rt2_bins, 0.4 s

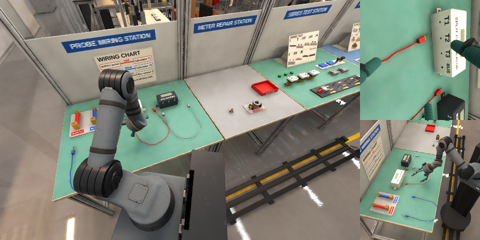R 337 -463 113, 42 -53 -73, 79 -18 59, 128. Base. Camera -48 93 858, 10 -64 -76, -99 -15 0

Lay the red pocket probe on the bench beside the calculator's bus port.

0 141 138 127 151 74 94 0 128 128 128
